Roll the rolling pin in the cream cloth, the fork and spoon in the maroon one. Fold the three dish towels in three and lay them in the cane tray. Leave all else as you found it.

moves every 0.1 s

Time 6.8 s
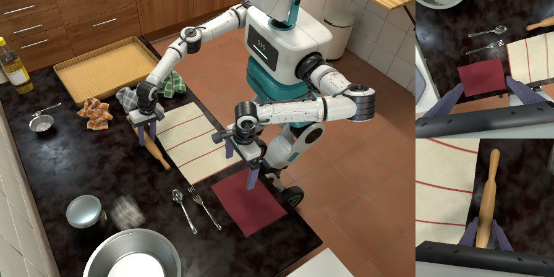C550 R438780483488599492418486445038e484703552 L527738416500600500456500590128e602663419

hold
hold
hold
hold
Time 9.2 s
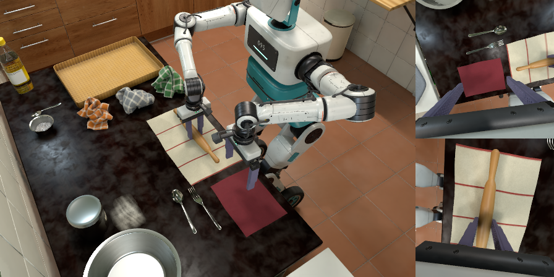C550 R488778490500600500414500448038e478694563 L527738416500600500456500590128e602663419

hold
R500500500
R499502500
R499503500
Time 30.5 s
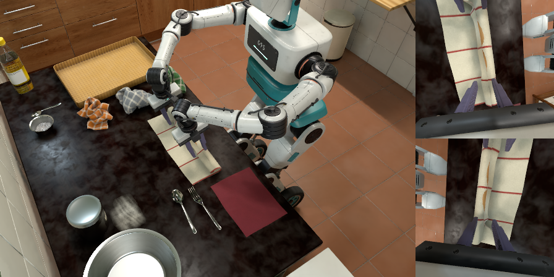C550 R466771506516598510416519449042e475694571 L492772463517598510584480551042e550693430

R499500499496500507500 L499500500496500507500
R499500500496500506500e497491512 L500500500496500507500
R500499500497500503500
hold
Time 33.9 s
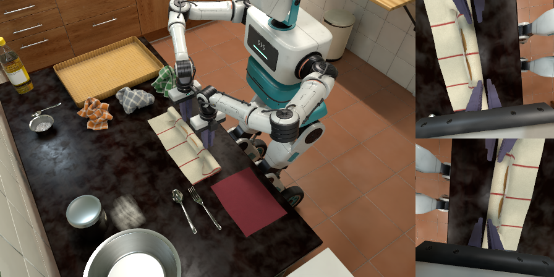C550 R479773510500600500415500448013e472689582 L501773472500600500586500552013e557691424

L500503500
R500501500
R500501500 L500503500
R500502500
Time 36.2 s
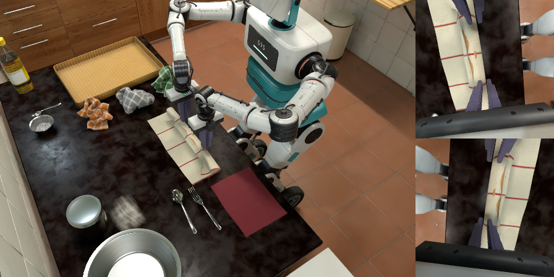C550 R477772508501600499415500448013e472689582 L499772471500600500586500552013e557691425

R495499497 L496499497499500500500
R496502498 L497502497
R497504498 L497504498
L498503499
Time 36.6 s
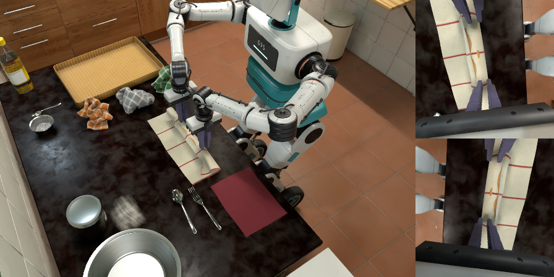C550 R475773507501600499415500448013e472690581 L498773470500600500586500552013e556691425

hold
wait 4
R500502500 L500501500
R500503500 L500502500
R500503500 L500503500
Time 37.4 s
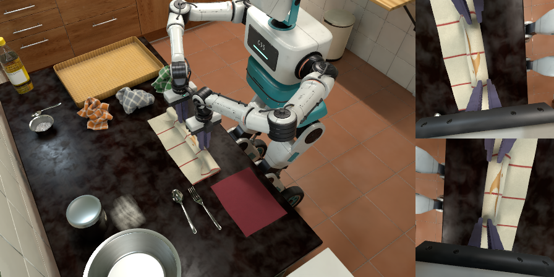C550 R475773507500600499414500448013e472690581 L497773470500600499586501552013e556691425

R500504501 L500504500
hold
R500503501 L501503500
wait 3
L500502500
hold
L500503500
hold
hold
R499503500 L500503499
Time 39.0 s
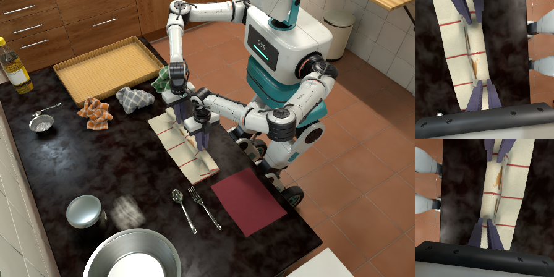C550 R473773506500600499415500448013e472690580 L495773469499600499586501552013e555691426

R495504498 L495503497
R495504498 L495503497
R495504498 L496503497
R495503497 L495503497
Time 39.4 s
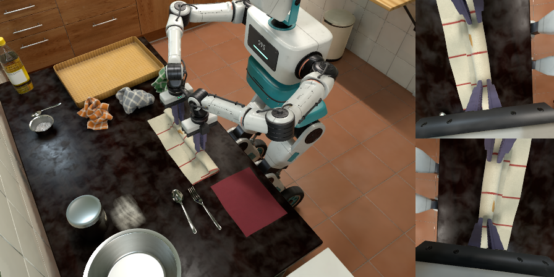C550 R471773505500600499414500448013e473691579 L493773468500600499586501552013e554692426

R495503497 L495503497
R495503497 L495503497
R495503498 L496503497
R495503498 L496503497
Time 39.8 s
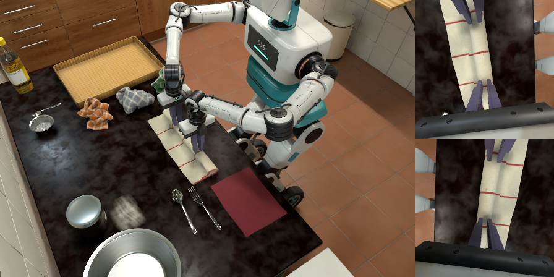C550 R469773503500600499414500448014e473692578 L491773466500600499586501552014e554692427

R495503497 L495503497
R495502497 L495503497
R495503497 L495503497
R495503497 L495504497
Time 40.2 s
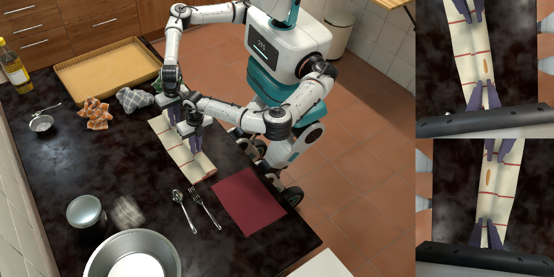C550 R467773502500600499414500448014e473692576 L489773465500600499586500552014e553693428

R495503497 L495504497
R496504498 L496504497
R498504499
hold
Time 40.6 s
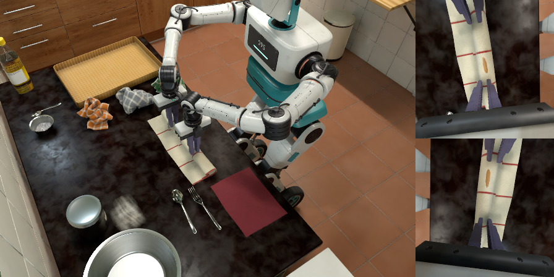C550 R465773501500600499414500448013e473692575 L488773464500600500586500552013e552693428

hold
hold
hold
L500504500
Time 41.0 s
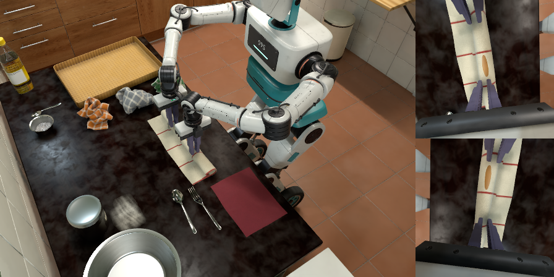C550 R465773501500600499414500448013e473692575 L488773465500600499586500552013e552693428

hold
hold
hold
hold
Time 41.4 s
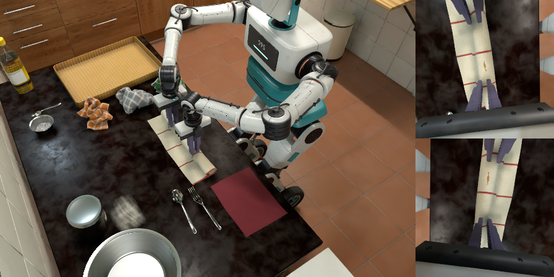C550 R465773501500600499414500448013e473692575 L488773465500600499586500552013e552693428

hold
hold
hold
hold
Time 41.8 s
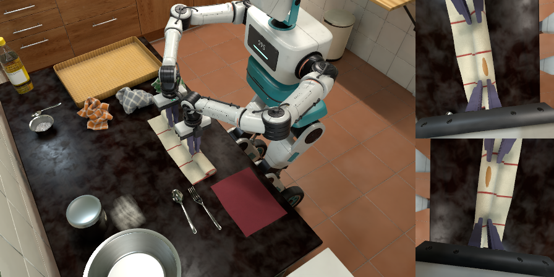C550 R465773501500600499414500448013e473692575 L488773465500600500586500552013e552693428

hold
hold
hold
hold
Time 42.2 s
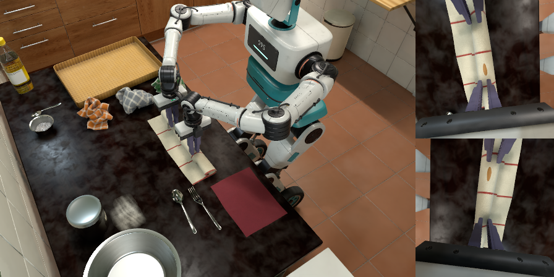C550 R465773501500600499414500448014e473692575 L488773465500600500586500552013e552693428

hold
hold
hold
hold
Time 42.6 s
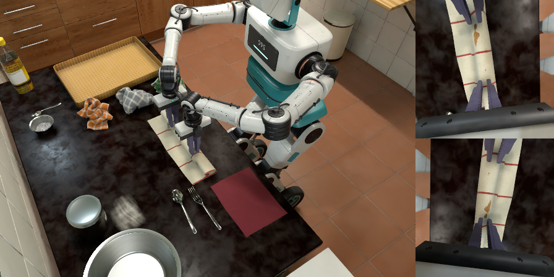C550 R465773501500600499414500448014e473692575 L488773465500600499586500552013e552693428

hold
hold
hold
hold
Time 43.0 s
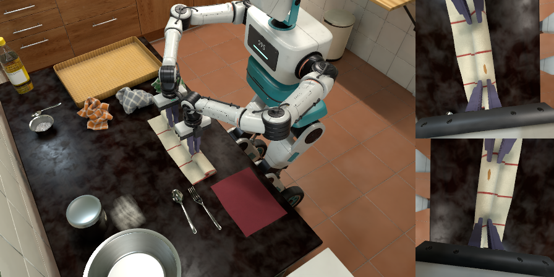C550 R465773501500600499414500448014e473692575 L488773465500600499586501552014e552693428

hold
hold
hold
hold
hold
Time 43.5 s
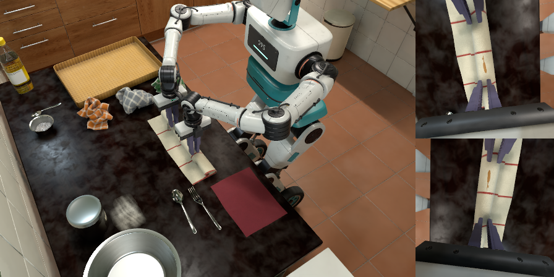C550 R465773501500600499414500448014e473692575 L488773465500600499586501552014e552693428

hold
hold
hold
hold
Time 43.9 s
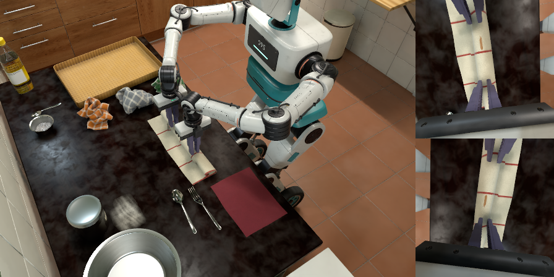C550 R465773501500600499414500448014e473692575 L488773464500600499586501552014e552693428

hold
hold
hold
hold
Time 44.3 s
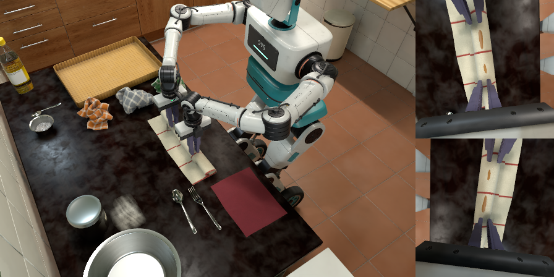C550 R465773501500600499414500448014e473692575 L488773465500600499586501552013e552693428

hold
hold
hold
hold
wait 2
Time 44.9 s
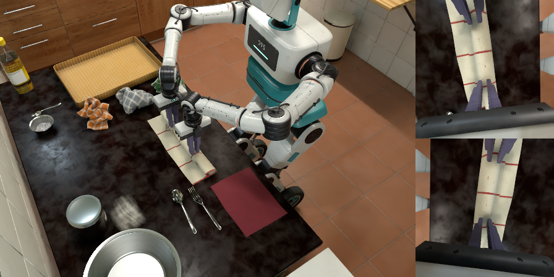C550 R465774501500600499414500448014e473692575 L488773465500600499586501552014e552693428

hold
hold
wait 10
L500504499
R497502500 L498504498
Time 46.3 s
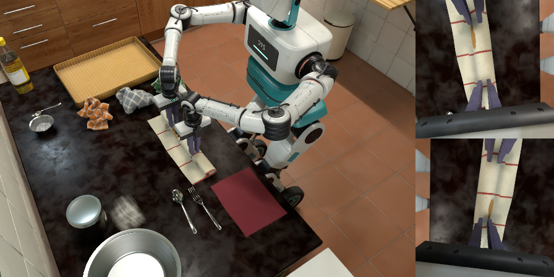C550 R465774501500600499414500448014e473692575 L488773464500600499586501552014e552693428

R495503498 L496504497
R495503497 L496504497
R495503498 L496504497
R495503498 L495504497
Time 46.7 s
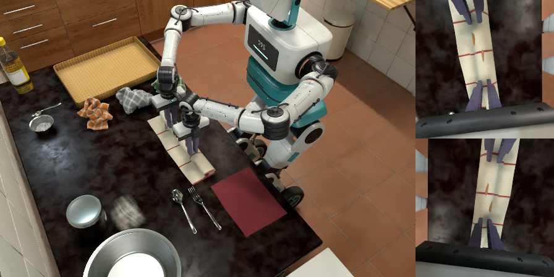C550 R463773500500600499414500448014e474693574 L486773464500600500586500552014e551693429

R495504498 L495504496
R495504497 L496504496
R495503497 L496504497
R495503498 L496504497
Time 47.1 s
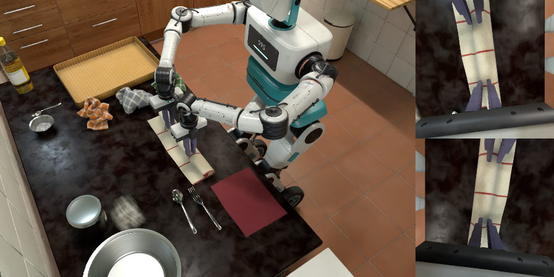C550 R461773499500600499414500448013e474693572 L484773462500600500586500552013e550694430

R495503498 L496504497
R495503498 L496504496
R495504498 L496504497
L498504498
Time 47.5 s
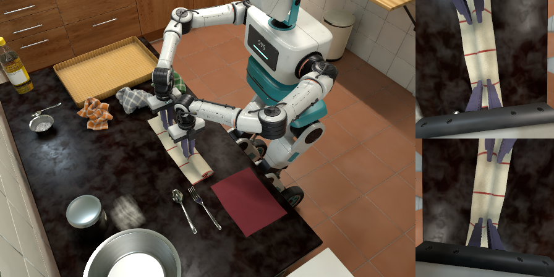C550 R459773498501600499414500448013e475694571 L482773461500600500586500552013e549694430

hold
hold
hold
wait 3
R500498500501500500500 L500499499
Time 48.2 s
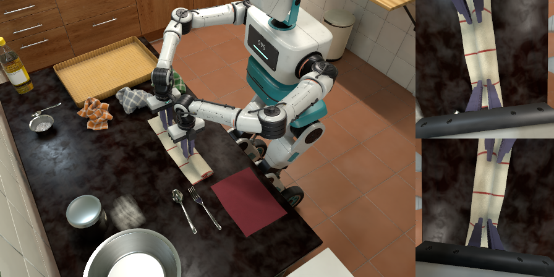C550 R459773498500600499414500448013e475694571 L482773461500600499586500552013e549694430

R500494501501500501500 L500495499501500500500
R502492501 L501492501
R504493503 L504493503
R508496505 L508496505
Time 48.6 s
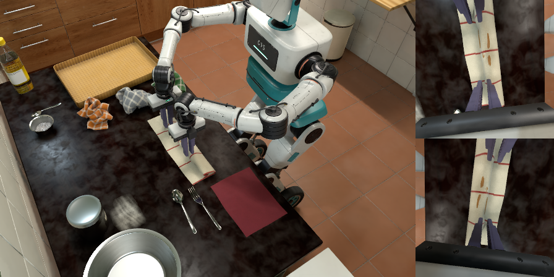C550 R460770499499600500414500448013e475692571 L483771461500600500586500552013e550693430

R510498506 L510498506
R510499506 L510499506
R510501506 L510501506
R509503506 L510503506
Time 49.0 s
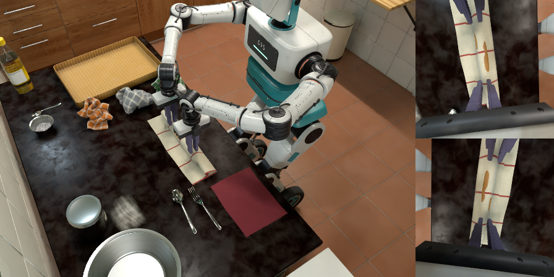C550 R465770501499600500414500448013e474691575 L487770464500600500586500552013e553692428

R508504506 L509504505
R505503503 L505503503
R502501501
hold
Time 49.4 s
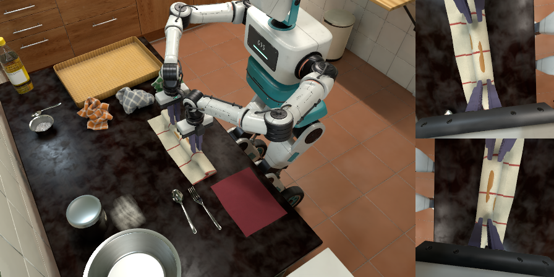C550 R467771503500600500414500448013e473691576 L490771465500600500586500552013e554693427

hold
R497499497 L497500499
R494499495 L494499498
R494500496 L494500497
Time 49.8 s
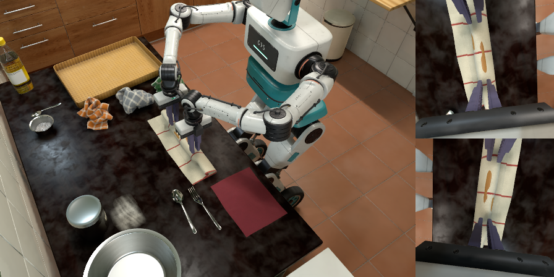C550 R465771502500600500414500448013e474691575 L488771465500600500586500552013e553693428

R496502497 L495502497
R497505498 L497505498
R498508498 L498507499
L499505499
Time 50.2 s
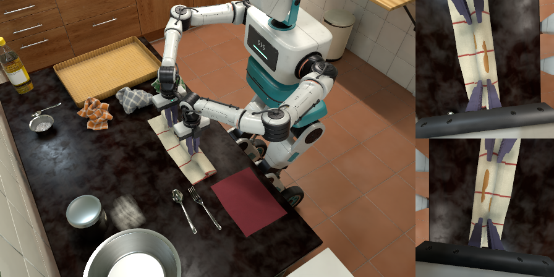C550 R464773501500600500414500448013e474692574 L487773464500600500586500552013e552694428

R499502500
L500501500
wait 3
R500501500
R500502500 L500502500
R500503500
R500504500
L500503500
L500503500500500499500
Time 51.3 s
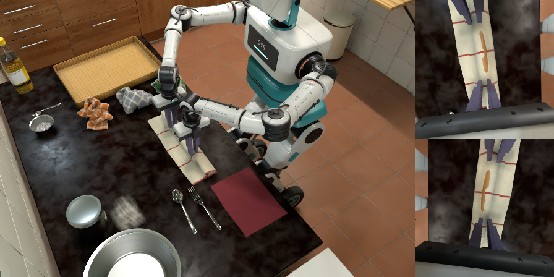C550 R464773501499600500414500448013e474693574 L487773464500600500586500552013e552694428

R500504500500500499500
hold
hold
hold
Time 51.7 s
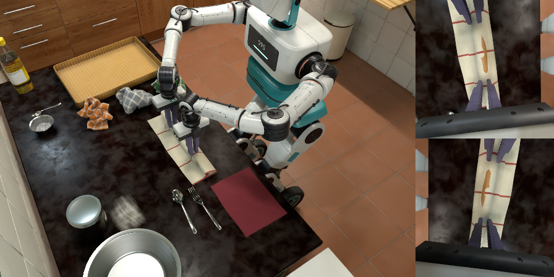C550 R464773501500600500414500448014e474693574 L487773464501600500586499552013e551694429

R503504502 L502503501
R505503503 L505503502
R505503504 L506502503
R505503504 L505502503
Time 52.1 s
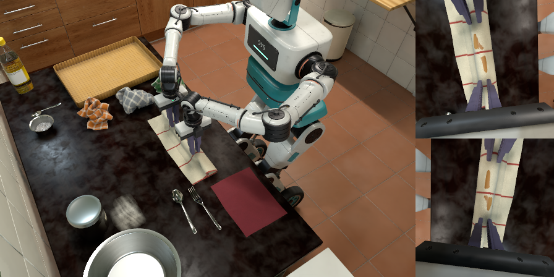C550 R466773502500600500414500448014e473693575 L489773465501600500586499552013e552694428

R505502504 L505502503
R506502504 L506501503
R506502504 L506502503
R506502504 L506502504
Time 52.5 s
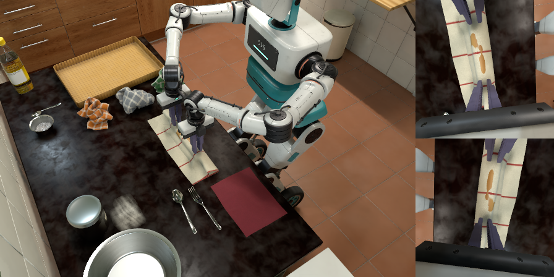C550 R468773503500600500414500448014e473692577 L491773466500600500586500552013e553694427

R506502504 L506502504
R506503504 L506503504
R505503504 L506503503
R506503504 L506503503
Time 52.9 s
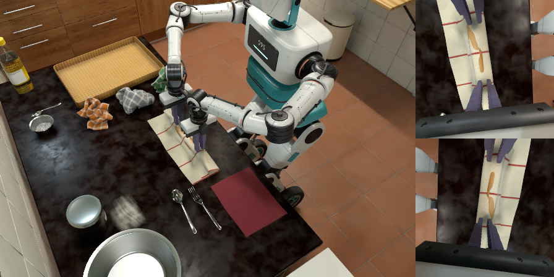C550 R471773504500600500414500448013e473692578 L493773468500600500586500552013e554694426

R506503504 L506503503
R506503504 L506502503
R505503505 L506502503
R505503505 L506503503
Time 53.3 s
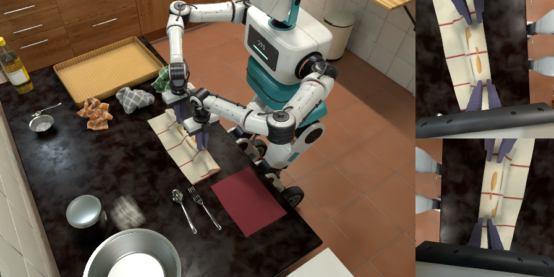C550 R473773506500600500414500448013e472691580 L496773469500600500586500552013e555694426

R506503504 L506502503
R505503504 L506502503
R503502503
hold
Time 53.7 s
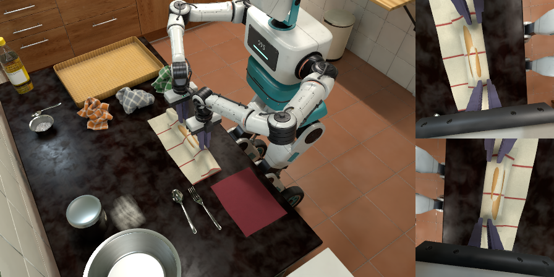C550 R475773507500600500414500448013e472691581 L498773471500600500586500552013e556694425

L500502500
hold
hold
hold
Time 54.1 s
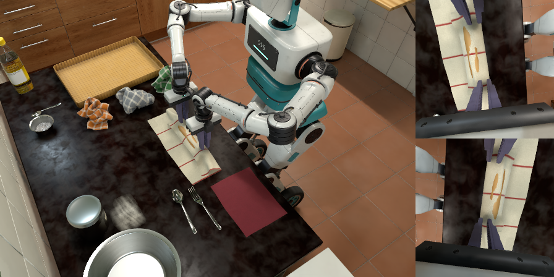C550 R475773507500600500414500448013e472691581 L498773471500600500586500552013e556694425

hold
hold
hold
hold
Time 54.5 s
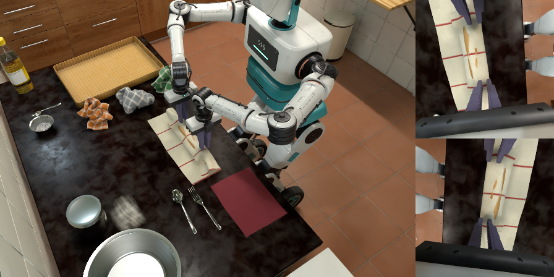C550 R475773507500600500414500448013e472691581 L498773471501600500586499552013e556694425

hold
hold
hold
hold
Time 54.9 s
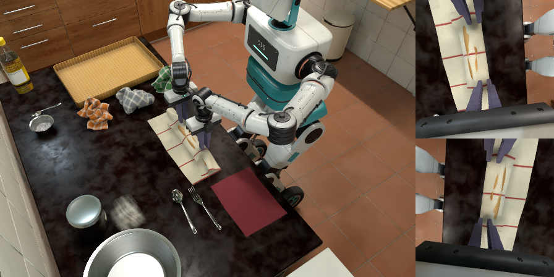C550 R475773507500600500414500448013e472691581 L498773471501600500586499552013e556694425

hold
hold
hold
hold
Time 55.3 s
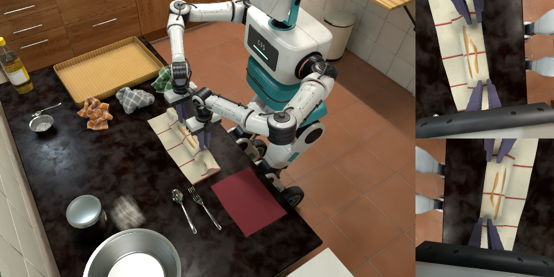C550 R475773507500600500414500448014e472691581 L498774471501600500586499552013e556694425

hold
hold
hold
hold
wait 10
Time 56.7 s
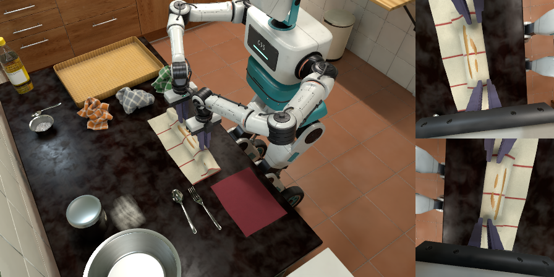C550 R475773507500600500414500448013e472691581 L498774471501600500586499552013e556694425

hold
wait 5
R499496501 L499494499
R498491501 L498489498500499501500
R499491500 L499492498
